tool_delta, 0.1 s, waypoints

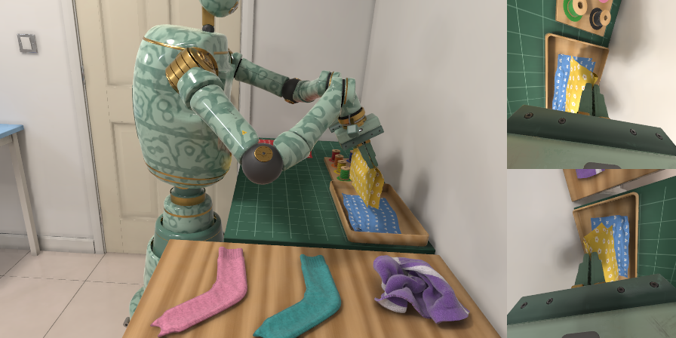R 332 323 921, 50 87 -2, -87 50 3, 2. L 339 327 1111, 50 87 -2, 87 -50 -4, 2. Base. Camera 521, 1 36 93, 100 -4 0

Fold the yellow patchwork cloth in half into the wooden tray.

R508448530509500500498 L492552530492499501498 B501500500
